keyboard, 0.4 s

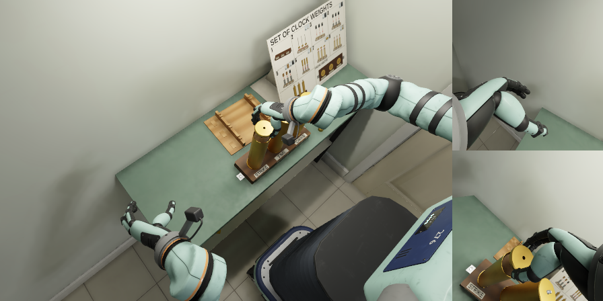R 117 606 382, -7 100 -4, -65 -2 76, 45, tips 12 10 105, 20 68 105, 5 68 105. L -143 545 146, -7 64 77, 100 0 9, 66, tips 13 0 105, 20 -79 106, 5 -79 105. Base. Camera 866, 2 89 46, 100 -2 0

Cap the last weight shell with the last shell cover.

R> a1 f20 s2 x15 L> x1
